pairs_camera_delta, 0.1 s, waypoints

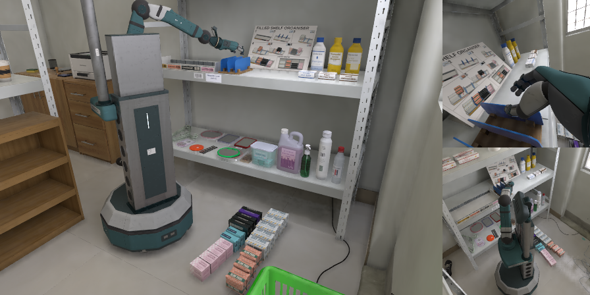R 100 -579 1781, 45 16 88, 86 20 -48, 32, tips 15 23 124, 24 70 125, 7 70 125. Base. Camera 1253, -1 -92 -40

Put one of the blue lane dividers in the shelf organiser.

position x=+12 y=-2 z=+4 rotation rx=+0.2 ry=+0.9 rz=+0.0 grip=-1 thumb thumb_x=+0 thumb_y=+0 thumb_z=+0 index index_x=+0 index_y=-1 index_z=+0 middle middle_x=+0 middle_y=+0 middle_z=+0 | base forward=+0 left=+0 turn_left=+0.0
